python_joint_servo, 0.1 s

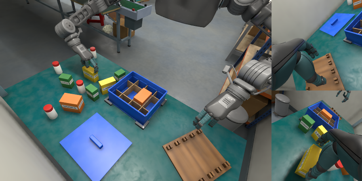R joints 20 59 -26 92 96 -77 -75, 466 -349 92, 0 0 -100, 7 100 0, 92, tips 15 -6 124, 24 101 126, 6 101 125, -10 40 66. L joints 44 69 -52 111 65 -53 14, 535 296 178, 0 0 -100, -90 44 0, 70, tips 15 -4 124, 24 -89 126, 7 -89 126, -10 -40 66. Torso joints 398. Base. Camera 922 167 630, -61 -27 -74, -48 87 8
right.servo_j([0.347, 1.024, -0.452, 1.608, 1.680, -1.351, -1.314])
right.gripper.move(0.092)
right.move_thumb(0.015, -0.006, 0.124)
right.move_index(0.024, 0.101, 0.126)
right.move_middle(0.006, 0.101, 0.125)
right.move_ring(-0.010, 0.040, 0.066)
left.servo_j([0.759, 1.206, -0.907, 1.944, 1.138, -0.931, 0.237])
left.gripper.move(0.070)
left.move_thumb(0.015, -0.004, 0.124)
left.move_index(0.024, -0.089, 0.126)
left.move_middle(0.007, -0.089, 0.126)
left.move_ring(-0.010, -0.040, 0.066)
torso.move(0.398)
base.move(0.000, 0.000, 0.000)

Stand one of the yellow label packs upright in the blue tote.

right.servo_j([0.339, 1.008, -0.461, 1.588, 1.666, -1.336, -1.333])
right.gripper.move(0.084)
right.move_thumb(0.015, -0.001, 0.125)
right.move_index(0.024, 0.096, 0.125)
right.move_middle(0.006, 0.097, 0.125)
